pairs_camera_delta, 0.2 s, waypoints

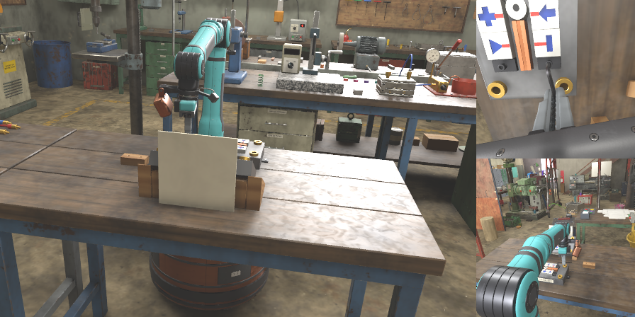R -165 -80 1391, -6 93 36, 2 36 -93, 4. Base. Camera 524, 5 -93 -36

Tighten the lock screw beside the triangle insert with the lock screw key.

position x=+1 y=+0 z=-3 rotation rx=+0.3 ry=-4.4 rz=-1.7 grip=-3 | base forward=+0 left=+0 turn_left=+0.0
